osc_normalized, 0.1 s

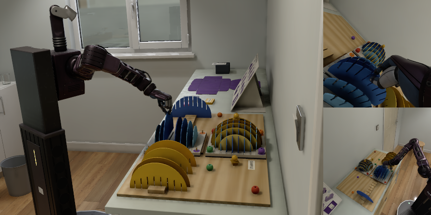R 243 -519 164, 3 -19 -98, 54 -83 17, 0, tips 18 34 103, 18 45 105, 5 33 54, -8 32 49, -18 32 46. Base. Camera -858 -1655 683, 65 70 -30, 72 -70 -6

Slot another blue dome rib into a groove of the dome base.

[0.002, -0.001, -0.002, 0.000, 0.000, 0.000, 1.00, 0.000, 0.000, 0.000, 0.000, 0.000, 0.000, 0.000, 0.000, 0.000, 0.000, 0.000, 0.000, 0.000, 0.000, 0.000, 0.000, 0.000, 0.000]
